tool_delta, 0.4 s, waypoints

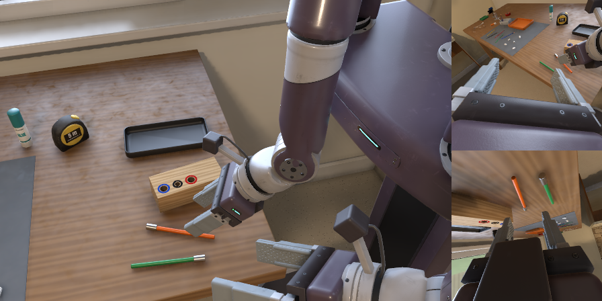R -47 594 449, -66 75 10, -18 -3 -98, 54. L 24 459 263, -85 34 41, 52 41 75, 94. Camera 1475, 0 70 71, 100 0 0

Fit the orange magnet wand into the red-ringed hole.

R507490573499499500474 L500500501500500500500
